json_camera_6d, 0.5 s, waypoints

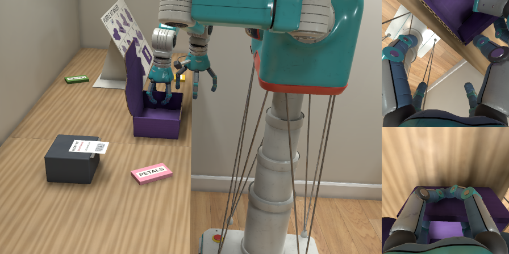R -109 -92 1516, -10 90 42, 68 37 -64, 12, tips 0 -5 121, 6 0 120, 0 20 120, -20 0 120. L 16 -134 1481, -5 84 54, -100 -7 1, 105, tips 0 59 123, 60 0 123, 0 -59 123, -60 0 123. Base. Camera 1433, 6 -89 -45
{"right": {"position": [-0.109, -0.092, 1.516], "rotation": [0.730, -0.223, 0.646, 0.676, 0.374, -0.635], "gripper": 0.012, "thumb": [0.000, -0.005, 0.121], "index": [0.006, 0.000, 0.120], "middle": [0.000, 0.020, 0.120], "ring": [-0.020, 0.000, 0.120]}, "left": {"position": [0.016, -0.134, 1.481], "rotation": [-0.045, 0.539, -0.841, -0.998, -0.069, 0.009], "gripper": 0.105, "thumb": [0.000, 0.059, 0.123], "index": [0.060, 0.000, 0.123], "middle": [0.000, -0.059, 0.123], "ring": [-0.060, 0.000, 0.123]}, "base": [0.000, 0.000, 0.000]}

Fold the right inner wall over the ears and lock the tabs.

{"right": {"position": [-0.109, -0.092, 1.516], "rotation": [0.732, -0.223, 0.644, 0.675, 0.369, -0.639], "gripper": 0.000, "thumb": [0.001, 0.011, 0.108], "index": [-0.011, 0.000, 0.109], "middle": [0.002, 0.013, 0.118], "ring": [-0.010, -0.007, 0.116]}, "left": {"position": [0.014, -0.120, 1.484], "rotation": [-0.032, 0.538, -0.842, -0.998, -0.058, 0.001], "gripper": 0.105, "thumb": [0.000, 0.060, 0.123], "index": [0.060, 0.000, 0.123], "middle": [0.000, -0.060, 0.123], "ring": [-0.060, 0.000, 0.123]}, "base": [0.000, 0.000, 0.000]}
